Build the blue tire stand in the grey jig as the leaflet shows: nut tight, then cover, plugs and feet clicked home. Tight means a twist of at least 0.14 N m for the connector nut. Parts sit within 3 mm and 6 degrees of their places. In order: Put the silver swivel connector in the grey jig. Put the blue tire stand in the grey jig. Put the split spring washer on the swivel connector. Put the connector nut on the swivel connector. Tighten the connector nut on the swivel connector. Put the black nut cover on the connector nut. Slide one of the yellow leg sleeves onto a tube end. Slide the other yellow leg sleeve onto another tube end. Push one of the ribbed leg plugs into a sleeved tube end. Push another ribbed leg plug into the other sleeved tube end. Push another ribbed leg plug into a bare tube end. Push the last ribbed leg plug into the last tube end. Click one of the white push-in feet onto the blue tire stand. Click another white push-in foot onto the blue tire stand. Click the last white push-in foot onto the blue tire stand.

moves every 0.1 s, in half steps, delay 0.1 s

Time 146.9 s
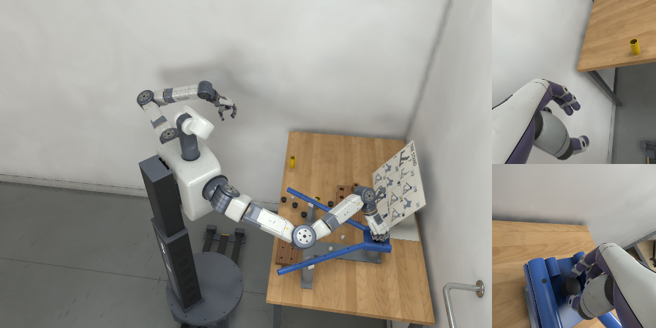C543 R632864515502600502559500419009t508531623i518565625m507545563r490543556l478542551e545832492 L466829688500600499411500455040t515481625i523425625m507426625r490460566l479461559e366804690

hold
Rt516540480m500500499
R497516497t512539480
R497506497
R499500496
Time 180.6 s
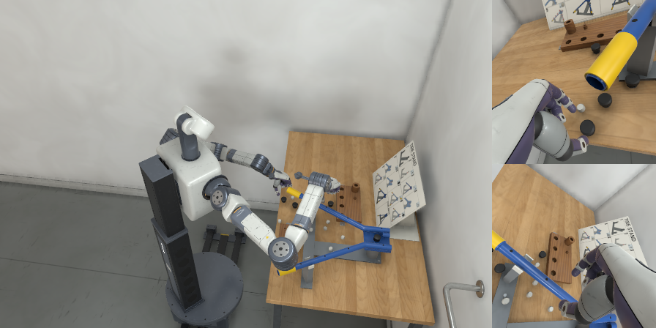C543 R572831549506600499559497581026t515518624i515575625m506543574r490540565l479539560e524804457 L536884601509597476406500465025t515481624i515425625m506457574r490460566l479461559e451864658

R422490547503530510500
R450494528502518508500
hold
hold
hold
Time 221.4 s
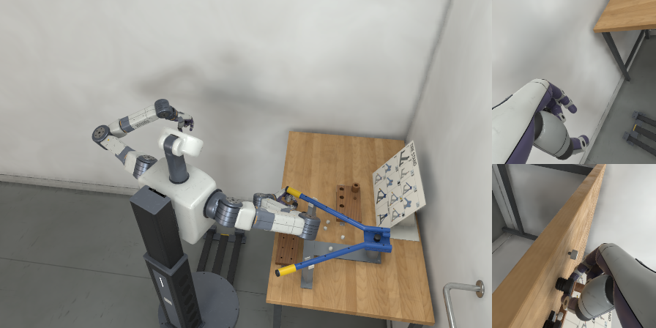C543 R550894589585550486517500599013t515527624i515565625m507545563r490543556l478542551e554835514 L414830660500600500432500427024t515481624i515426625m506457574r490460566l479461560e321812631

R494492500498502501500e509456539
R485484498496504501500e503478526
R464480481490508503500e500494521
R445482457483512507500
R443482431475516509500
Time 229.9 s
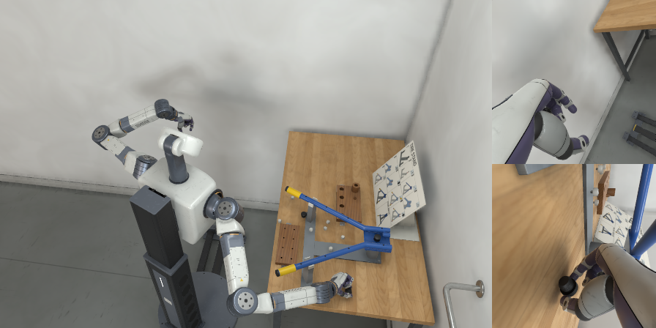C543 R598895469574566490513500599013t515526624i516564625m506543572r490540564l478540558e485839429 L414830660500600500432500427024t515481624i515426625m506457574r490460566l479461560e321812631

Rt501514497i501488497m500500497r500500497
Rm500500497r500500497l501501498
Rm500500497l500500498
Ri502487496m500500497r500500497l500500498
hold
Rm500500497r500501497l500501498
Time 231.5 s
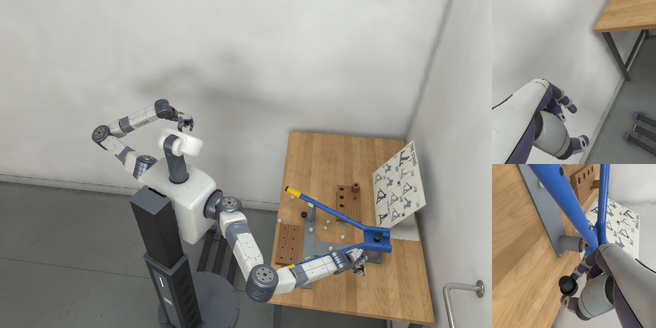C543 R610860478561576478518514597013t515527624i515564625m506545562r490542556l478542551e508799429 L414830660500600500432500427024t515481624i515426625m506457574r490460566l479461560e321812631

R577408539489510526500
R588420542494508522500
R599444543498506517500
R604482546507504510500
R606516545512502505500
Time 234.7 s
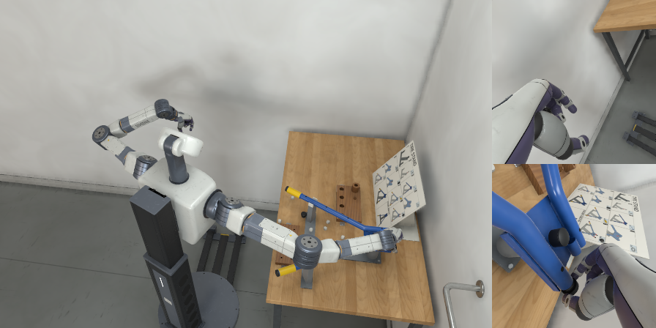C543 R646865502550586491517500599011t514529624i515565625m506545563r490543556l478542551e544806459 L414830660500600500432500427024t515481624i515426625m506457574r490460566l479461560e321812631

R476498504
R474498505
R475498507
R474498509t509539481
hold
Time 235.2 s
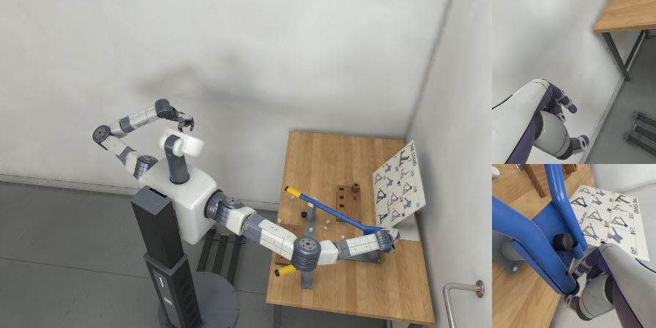C543 R643865502551586491517500598011t510529623i515565626m506545563r490543556l478542551e541804455 L415830660499600500432499427024t515481624i515426625m506457574r490460566l479461560e321812631

R481496507t510539481i509459477
R493494506
R503494503
R511494501500498500500
R515496500
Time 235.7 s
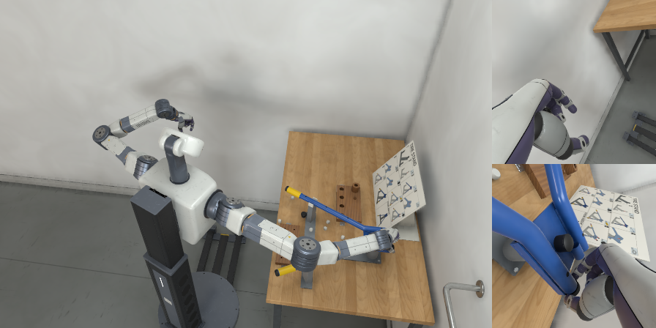C543 R643865502550586491517500599011t511529624i515565625m506545563r490543556l478542551e543805457 L414830660500600500432500427024t515481624i515426625m506457574r490460566l479461560e321812631

R513496501
hold
R508498500t506540480i508460478
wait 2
R506498500t502522493i503478492
R504498501t500500501i500499500
Rt500498500i500502500
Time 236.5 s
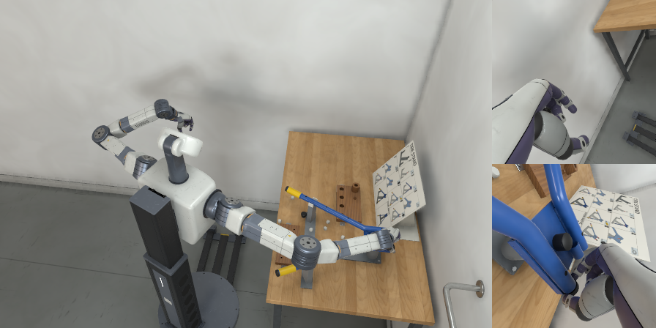C543 R644865502550586491516501599012t513527624i516564625m506545563r490543556l478542551e543805458 L414830660500600500432500427024t515481624i515426625m506457574r490460566l479461560e321812631

R504498499t500497499i500505500
Rt500492499i500510500m500500502r500499502l500499501
Rt501492500m500499507r501497503l501497503
Rt502496501i500504500m500498508r500498506l501498505
Rt501500501m500499507r500499504
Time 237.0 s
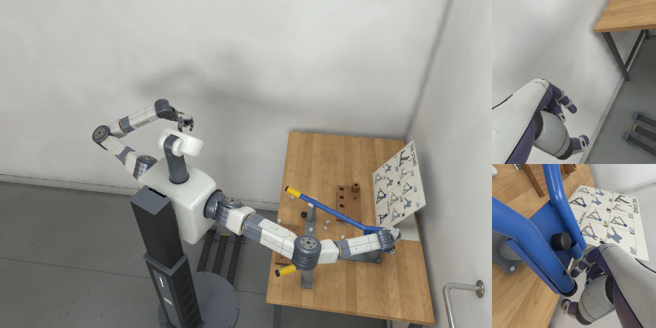C543 R645865502551586491517500599026t514518624i516575626m506544568r490540559l478539553e543805458 L414830660500600500432500427024t515481624i515426625m506457574r490460566l479461560e321812631

Rt501502500m500500504r500500503l500500502
R504488499t500501500i499500500m500500503r500500502l500500502
R510466497r500500502
R509444495498500501500m500500501r500500502l501500502
R500430492493496504500r500500502
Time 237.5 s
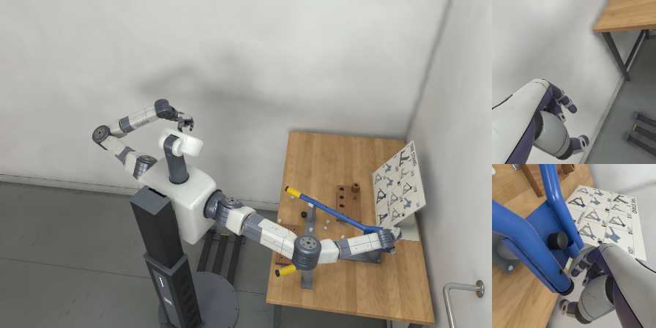C543 R646861502551586491516500599025t515519624i515575626m506543574r490540564l478539557e544805458 L414830660500600500432500427024t515481624i515426625m506457574r490460566l479461560e321812631

R473432493486494508500r500500502l500500502
R438442501478492512500
R406464514473492514500l500500501
R392486530470492512500
R388506546465492510500
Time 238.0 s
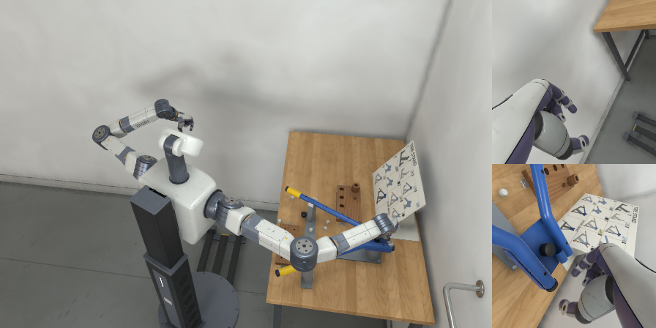C543 R633848502545587480510517598025t515519625i515575626m506543574r490540566l478539559e538800451 L414830660500600500432500427024t515481624i515426625m506457574r490460566l479461560e321812631

R393518555462494504500e486486485
R394526560460496499500e495492495
R395530564462498492500e503498503
R395536564465498485500
R398538566467498480500
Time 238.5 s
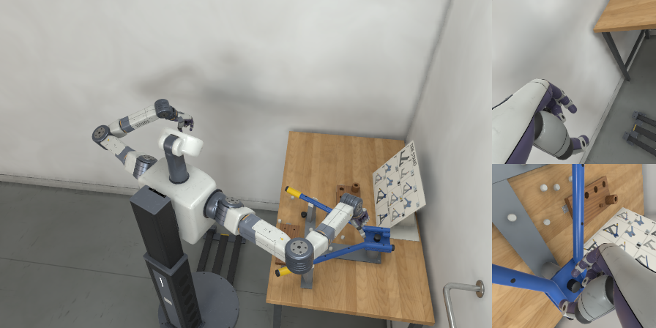C543 R607852514547576456508546588025t515519625i515575626m506543574r490540566l479539559e537798450 L414830660500600500432500427024t515481624i515426625m506457574r490460566l479461560e321812631

R402540567472498475500
R402542567477496469500
R402544567484494465500
R405546568492490463500
R407544567501488465500
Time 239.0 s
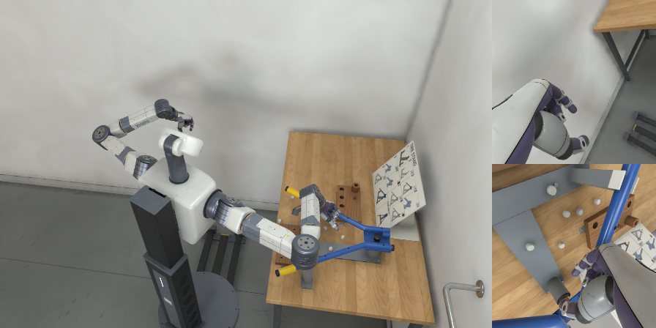C543 R583861530565552445519559578025t515519625i515575626m506543574r490540566l479539559e545806460 L414830660500600500432500427024t515481624i515426625m506457574r490460566l479461560e321812631

R409544567509486466500
R413546568517484470500
R415548567524480475500e520572563
R421546568528478480500
R427546568534478487500
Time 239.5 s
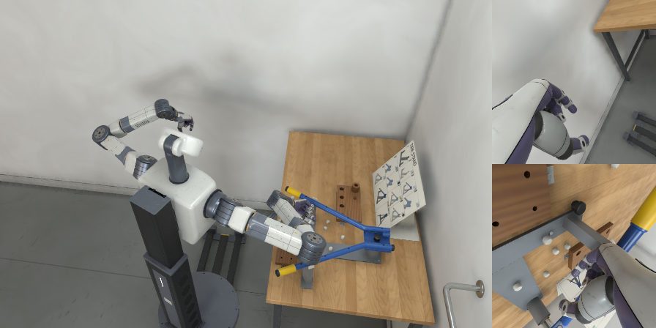C543 R562872547583539460521544587025t515519625i515575626m506543574r490540566l479539559e551823475 L414830660500600500432500427024t515481624i515426625m506457574r490460566l479461560e321812631

R434548568535480492500
R440550568537480498500
R453552569534480503500
R468556571535482507500
R490552561532486510500
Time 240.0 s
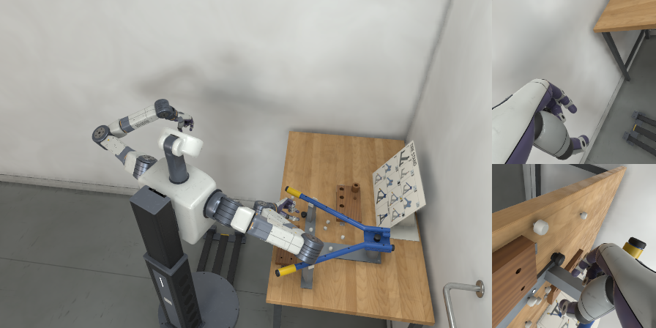C543 R547884565589544487507516599025t515519625i515575626m506543574r490540566l479539559e550838483 L414830660500600500432500427024t515481624i515426625m506457574r490460566l479461560e321812631

R516542543525488510500
R525526524516492506500
R519512509
R507502502502498501500
R502500499
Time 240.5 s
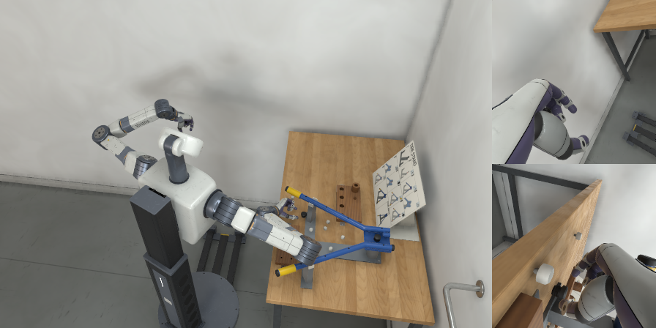C543 R549892573587550500500500600025t515519625i515575626m506543574r490540566l479539559e549839482 L414830660500600500432500427024t515481624i515426625m506457574r490460566l479461560e321812631

hold
R502502499
R515504500
R527506501
R534506501
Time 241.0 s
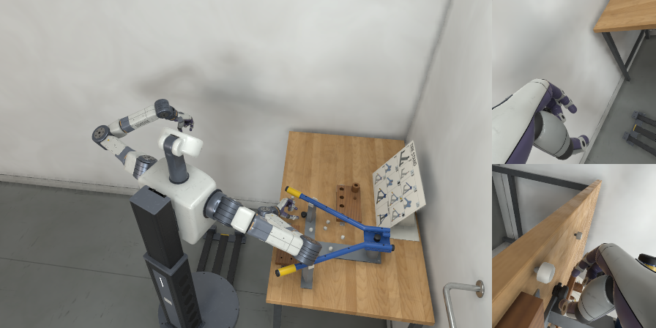C543 R551892573587550501499500600025t515519625i515575626m506543574r490540566l479539559e549838481 L414830660500600500432500427024t515481624i515426625m506457574r490460566l479461560e321812631

R532508502
R531508500
R529506500
hold
R506500500
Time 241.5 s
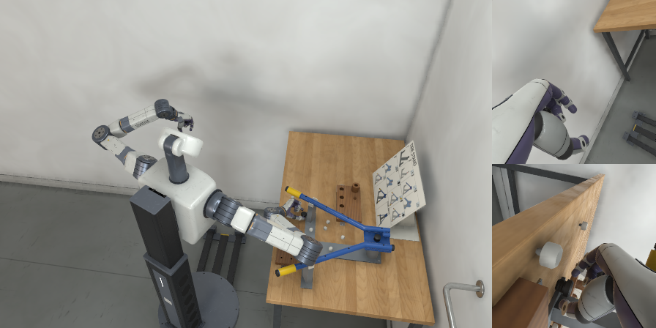C543 R559894573587550501499500600025t515519625i515575626m506543574r490540566l479539559e550835480 L414830660500600500432500427024t515481624i515426625m506457574r490460566l479461560e321812631

R502500499
Rt500505500i500494500
hold
Rt500505500i500494500
Rt500505500i500494500
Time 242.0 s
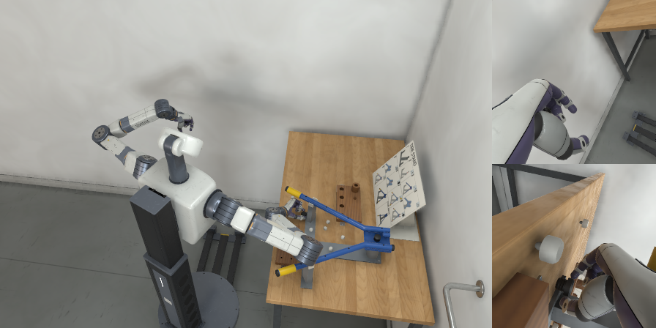C543 R559894573587550501499500600017t515524625i515569626m506543574r490540566l479539559e550835480 L414830660500600500432500427024t515481624i515426625m506457574r490460566l479461560e321812631

Rt500505500i500494500
Rt500505500i500493500
Rt501504499i501495499
Rt501508498i502491497m500500498r500501498l500501498
Rt501513496i502487495m500500497r500500497l501500497
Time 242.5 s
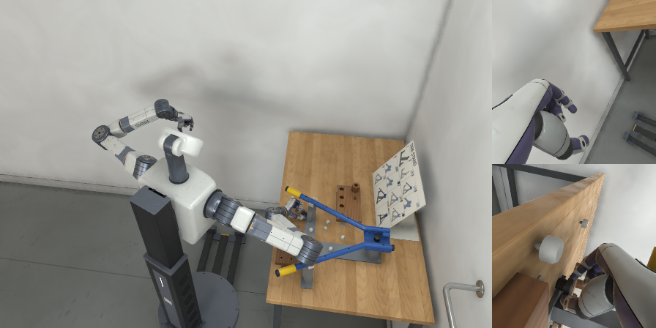C543 R559894573587550501499500600013t515526625i515565626m506543574r490540565l478539559e550835480 L414830660500600500432500427024t515481624i515426625m506457574r490460566l479461560e321812631

Rt501514496m500500497r500500497l501501497
Rt501515496i502487496m500500497r500500497l501501498
Rm500500497r500500497l500500498
Rt501514497m500500497r500500497l500500498
hold
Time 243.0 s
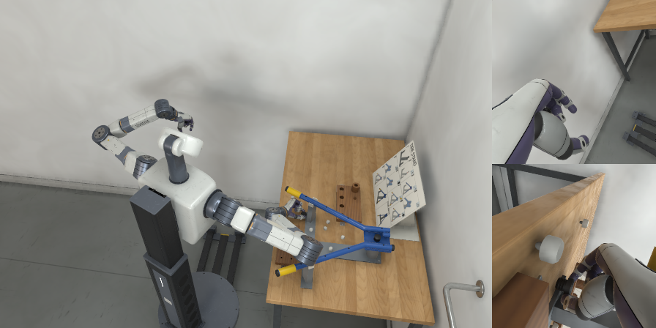C543 R559894573587550501499500600012t515527624i516565625m507544569r490540560l479540555e550835480 L414830660500600500432500427024t515481624i515426625m506457574r490460566l479461560e321812631

Rm500500497r500501497l500501498
hold
Rm500500497r500501498l500501498
hold
R500502500m500501498r500501498l500501498
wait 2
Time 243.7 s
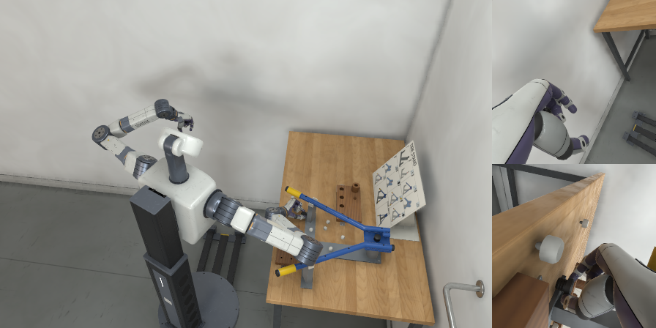C543 R559894573587550501499500600013t515527625i516565625m507544564r490542556l478542551e550835480 L414830660500600500432500427024t515481624i515426625m506457574r490460566l479461560e321812631

R489494499
R478486496499502502500
R462478483495506514500e504486501
R453474472493512527500
R458468460489516534500
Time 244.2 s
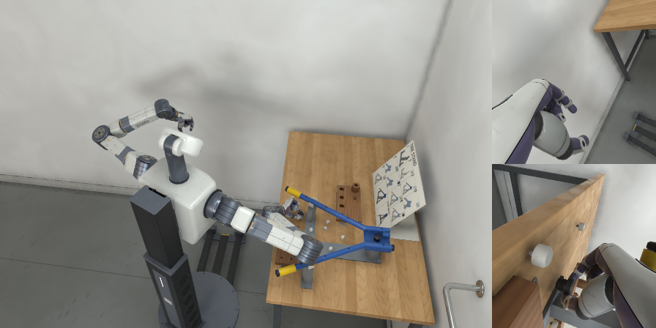C543 R553891570582557496503503600013t515527625i516565625m507545563r490542556l478542551e550833479 L414830661500600500432500427024t515481624i515426625m506457574r490460566l479461560e321812631

R471466454488518539500
R490458455488518539500
R501452458488518539500t502514496m500501499r499501500
R511446464488518539500
R516444469490518538500
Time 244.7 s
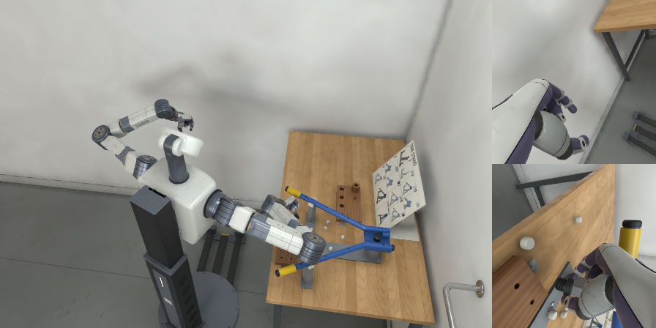C543 R549881559558578479514516598013t515527624i516565625m507545563r490543556l478542551e551820472 L414830660500600500432500427024t515481624i515426625m506457574r490460566l479461560e321812631

R524444475492518538500
R529442477492518539500
R530442481492520539500
R535440484492520539500
R539440489494522539500
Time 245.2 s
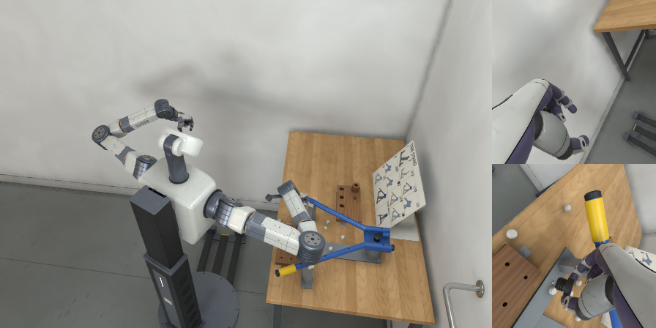C543 R555868553527590466522528593013t515527624i516565625m507546563r490543556l478542550e548810466 L414830660500600500432500427024t515481624i515426625m506457574r490460566l479461560e321812631

R543438492494522539500
R549438497496522537500
R557438503498524536500
R564440515501526535500
R571448530503528532500
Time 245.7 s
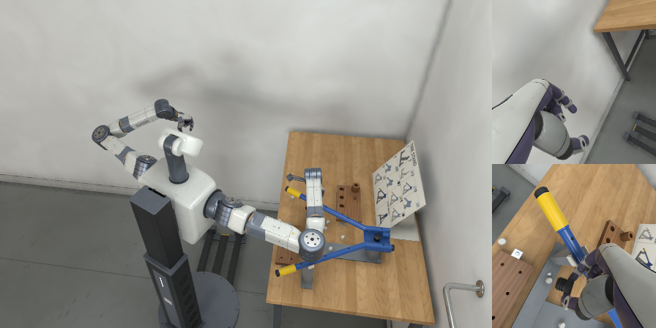C543 R566853553491592462530538587013t515527624i516565625m507546563r490543556l478542550e551811470 L414830660500600500432500427024t515481624i515426625m506457574r490460566l479461560e321812631

R575466554507532527500
R574488573510534522500e530522585
R566514590516534514500e521526577
R556534597521530507500e514526565
R546554599526528497500
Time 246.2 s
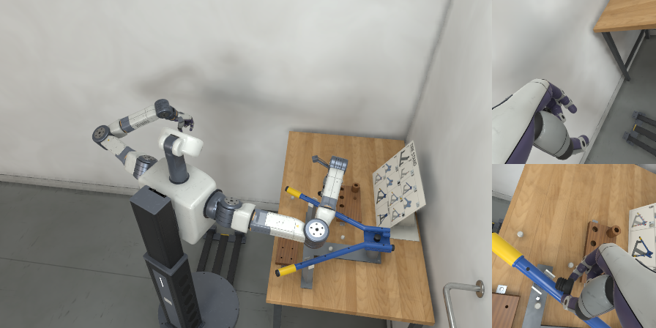C543 R581851572466592479545536582013t515527624i516565625m507546563r490543556l478542550e556817488 L414830661500600500432500427024t515481624i515426625m506457574r490460566l479461560e321812631

R537564596530526490500
R530568593533522485500
R526572594534516482500
R522576594532510481500
R519580592526508482500t503514497i501487497
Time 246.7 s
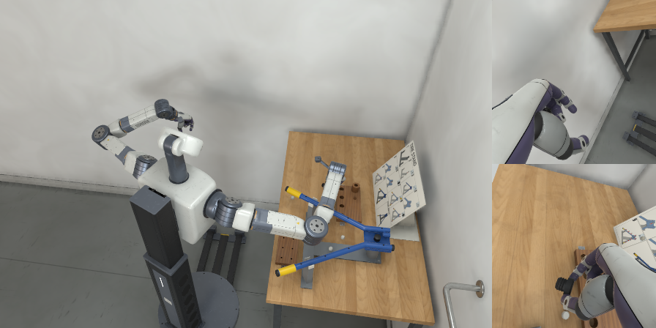C543 R589867596474596508560510579013t515527624i516565625m507546563r490543556l478542550e556827497 L414830660500600500432500427024t515481624i515426625m506457574r490460566l479461560e321812631

R519584592517504487500
R517586591
R516588589
R514588579e482534592
R509578556t500513496i502486496e481526567
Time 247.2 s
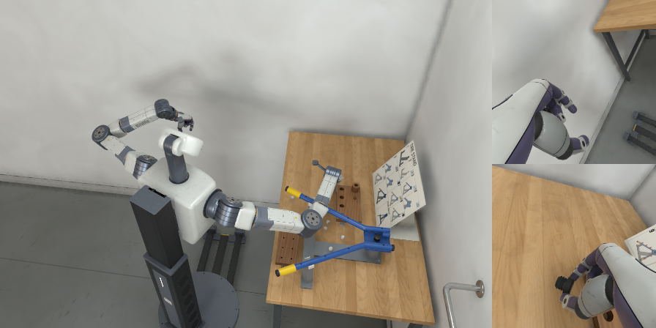C543 R594887618478596515562502578013t517528625i515565626m507545562r490543556l478542550e553837517 L414830661500600500432500427024t515481624i515426625m506457574r490460566l479461560e321812631

R505564532
R501538512
hold
hold
hold
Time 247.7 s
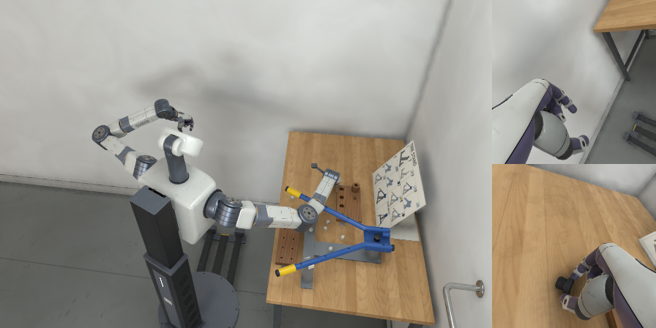C543 R594896622479597515562501578013t517528624i515565626m507545562r490543556l478542550e551840523 L414830660500600500432500427024t515481624i515426625m506457574r490460566l479461560e321812631

hold
Rt500507498i501493498
Rt500501500i500500501
Rt500498500i500502500
Rt500496500i500504500
Rt500491500i500509499m500500502r500499502l500499501
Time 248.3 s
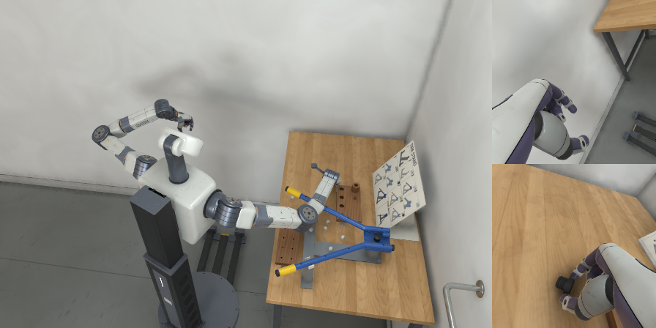C543 R594896622480597515562501578016t516526624i515567626m507545562r490543556l478542550e551840523 L414830660500600500432500427024t515481624i515426625m506457574r490460566l479461560e321812631

Rt499492500m500498507r501497503l501498505
Rt499496500i500504500m500498507r500498506l500499504
Rm500499507r500499504l501498504
R499500502496500493500m500500505l501499504
R497500503487500483500r500500502l501499504
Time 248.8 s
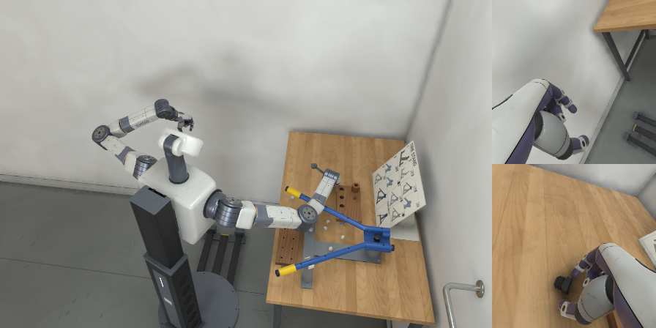C543 R594896622480597515562501578026t516518624i515575626m507543571r490540562l478539556e551840523 L414830660500600500432500427024t515481624i515426625m506457574r490460566l479461560e321812631

R495498505478500473500r500500502l500500502
R495498504474502468500m500500501r500500502l500500502
R493498506474502468500r500500502
R495500504474500468500r500500502
R495500505473500470500
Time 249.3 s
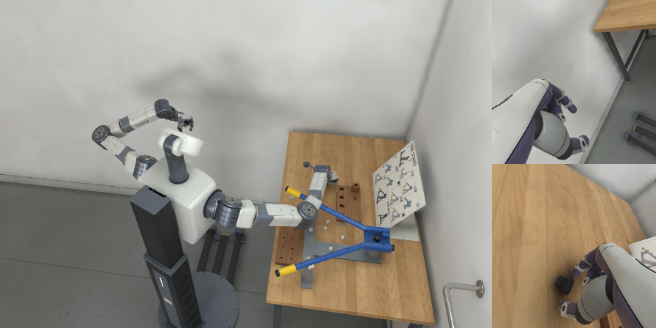C543 R594896622503600498563500578026t516518624i515575626m507543574r490540565l479539560e551838527 L414830660500600500432500427024t515481624i515426625m506457574r490460566l479461560e321812631

R495500505473500468500
R493502506474500468500
R493502506474500468500
R493502504475500470500e490494538
R495502504473500470500
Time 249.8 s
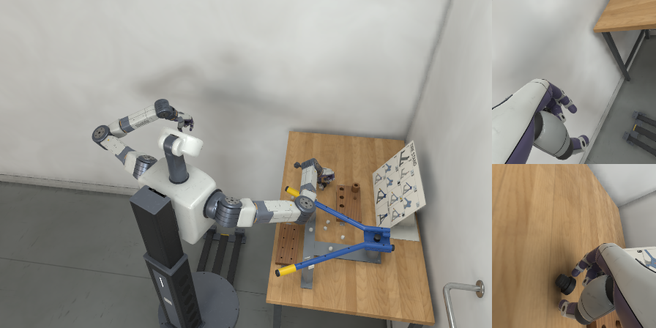C543 R594896622529593476563500578026t516518624i515575626m507543574r490540566l479539560e549837535 L414830660500600500432500427024t515481624i515426625m506457574r490460566l479461560e321812631

R495502505474500468500
R495504505474502468500
R495504504474502468500
R495504504473500470500
R497504503478500475500
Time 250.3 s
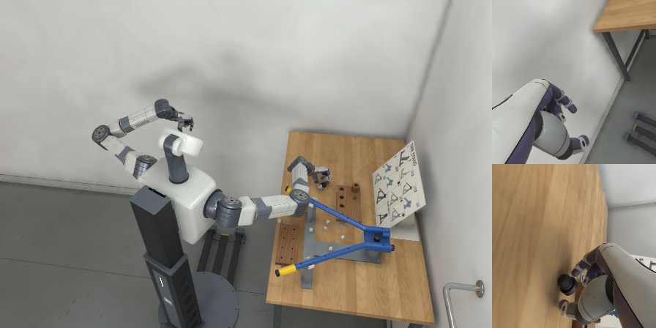C543 R593896623549577460564500577026t516518624i515575626m507543574r490540566l479539560e545837543 L414830660500600500432500427024t515481624i515426625m506457574r490460566l479461560e321812631

hold
hold
hold
hold
hold
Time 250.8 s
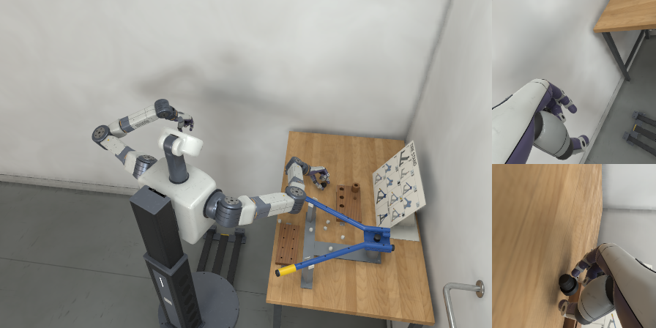C543 R593896623557567453564500577026t516518624i515575626m507543574r490540566l479539560e542838547 L414830660500600500432500427024t515481624i515426625m506457574r490460566l479461560e321812631

R495498504500502500500
R491498505499504498500t499505500i500493499
R493498506499504498500
R497500503t500505500i500494500
Rt500504500i500496500
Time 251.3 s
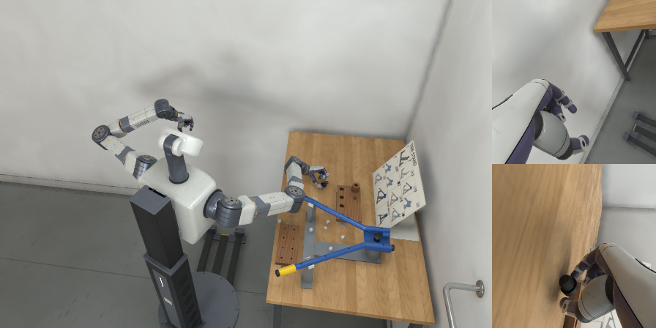C543 R592896623557567451565500576018t515523624i515569625m507543574r490540566l479539560e541839549 L414830660500600500432500427024t515481624i515426625m506457574r490460566l479461560e321812631

Rt500504500i500496500
Rt500504500i500495500
Rt500499500i500499500
Rt500504499i501495499l500500499
Rt501510497i502491497m500500497r500500497l501500497
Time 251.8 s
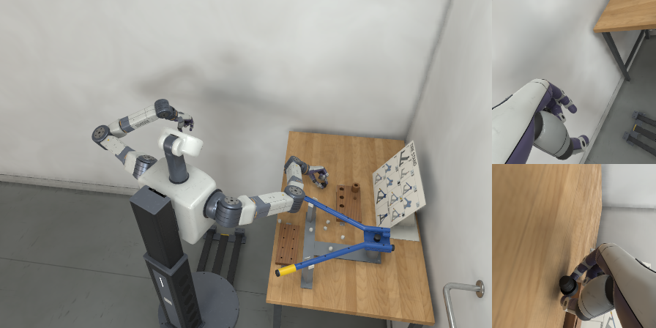C543 R592895623557567451565500576015t515525624i515566626m507543574r490540566l479539560e541839549 L414830660500600500432500427024t515481624i515426625m506457574r490460566l479461560e321812631

Rt501514497i502488497
Rt501512497m500500497r500500497l501501497
Rt501512497i501488497m500500497r500500497l501500497
Rm500500497l500500498
Rm500500497r500500497l500500498
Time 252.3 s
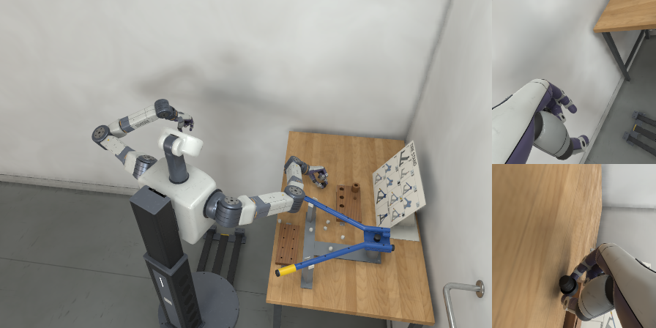C543 R592896623557567451565500576013t515527624i515565625m507544569r490540561l479539555e541839549 L414830660500600500432500427024t515481624i515426625m506457574r490460566l479461560e321812631

hold
Rm500500497r500501497l500501498
R499490498498500501500
R501472498496500501500m500500497l500501498
R512458482491500505500
R528452457483498507500m500501498r500501499l500501499e531468471
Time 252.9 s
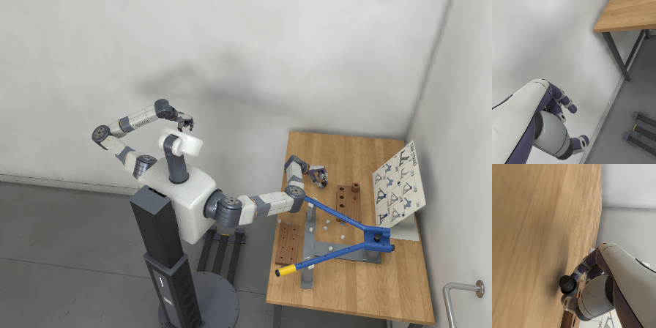C543 R592892623556566450565501576013t515527624i515565625m507544564r490541557l478541552e542837548 L414830660500600500432500427024t515481624i515426625m506457574r490460566l479461560e321812631

R545456431477498508500e539464454
R558458417474498511500
R565464412473496514500r499501499
R567466411474496518500
R567466411474494520500
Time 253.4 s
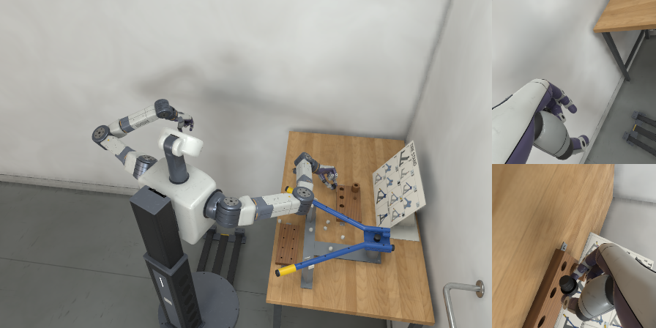C543 R605882605552560439562522575013t515527624i515565625m507545563r490542556l478541551e551829535 L414830660500600500432500427024t515481624i515426625m506457574r490460566l479461560e321812631

R567462411475494522500
R567460411477492523500
R567458411480492524500e519462455
R567456413484490525500
R567456413488490524500
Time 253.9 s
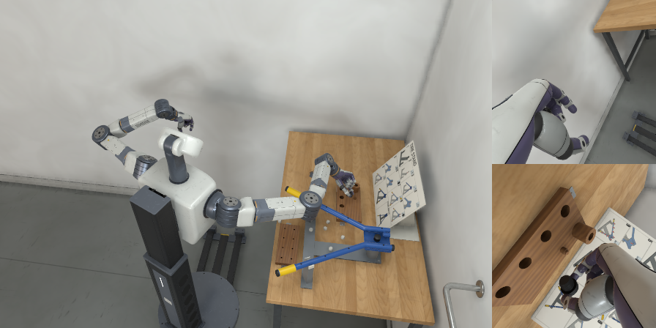C543 R621873583546556431551547572013t515527624i515565625m507545563r490542556l478542551e556821524 L414830660500600500432500427024t515481624i515426625m506457574r490460566l479461560e321812631

R567458411490488525500
R566460409494488524500
R566464407498486521500
R565470405501486518500
R564478401503486518500
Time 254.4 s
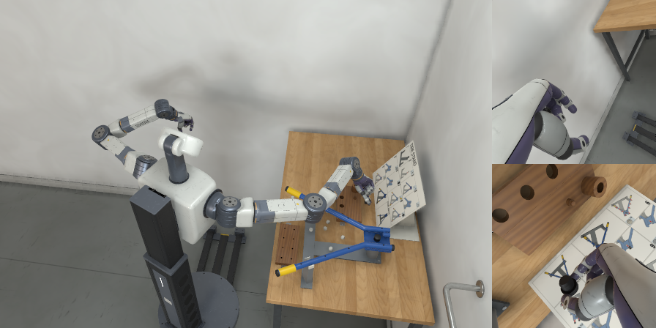C543 R637863561541561432533559573013t515527624i515565625m507545563r490542556l478542551e558816514 L414830660500600500432500427024t515481624i515426625m506457574r490460566l479461560e321812631

R563488399504486515500
R563496399506486513500
R561504398507488510500
R551512401508490506500
R542516405507490504500
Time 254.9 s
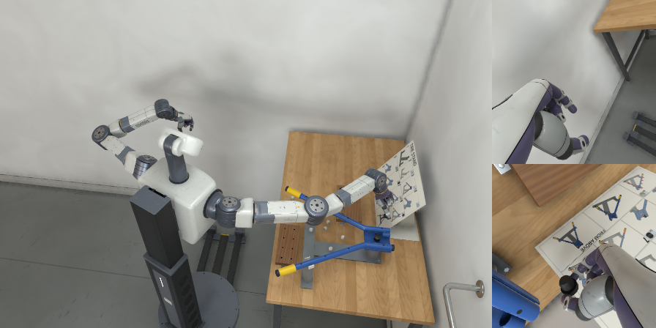C543 R652862537540569440518559579013t515527624i515565625m507545563r490542556l478542551e559813512 L414830660500600500432500427024t515481624i515426625m506457574r490460566l479461560e321812631

R524516423507492502500
R502514448
R490510470502498499500
hold
R495500497
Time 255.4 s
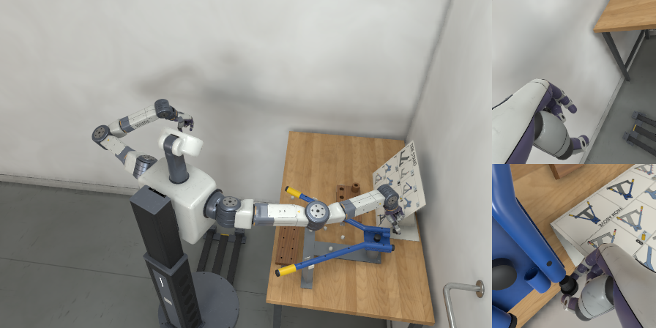C543 R655865523542572444513556582013t515527624i515565625m507545563r490542556l478542551e559815503 L414830660500600500432500427024t515481624i515426625m506457574r490460566l479461560e321812631

hold
hold
R491498505500498500500t502516496i503483495r500501500
R479498508499498498500t503528490i505471488m499500501r500500501l501500501e499496459
R475498507t505539482i508462479
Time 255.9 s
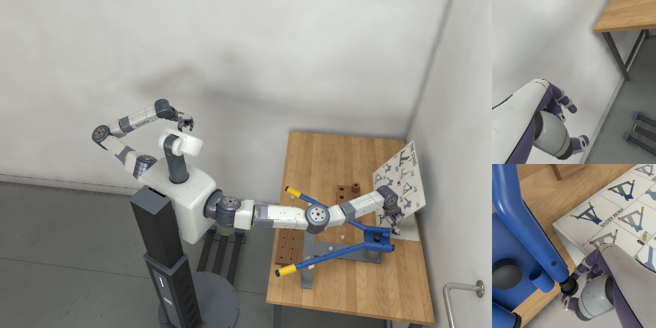C543 R654865524543572445513556582013t515527624i516564625m507545563r490542556l478542551e558815499 L414830661500600500432500427024t515481624i515426625m506457574r490460566l479461560e321812631

R478500504t505540481r500501500
R487500504t506541481i506461478l500500499
Rm500500499r500501499
hold
hold
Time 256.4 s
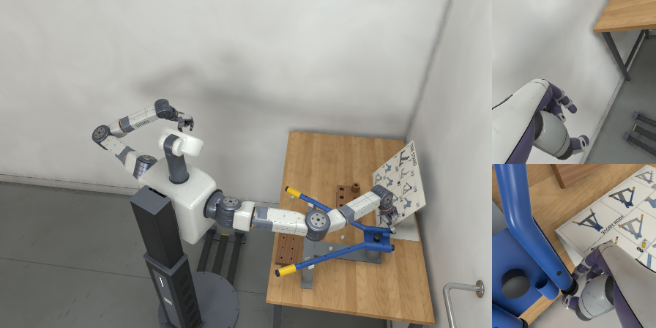C543 R650865524543571445513556582012t514528624i515564625m506545563r490543556l478542551e558815494 L414830660500600500432500427024t515481624i515426625m506457574r490460566l479461560e321812631

R500500500
R496500501
R490500501
R486500502
R484498502
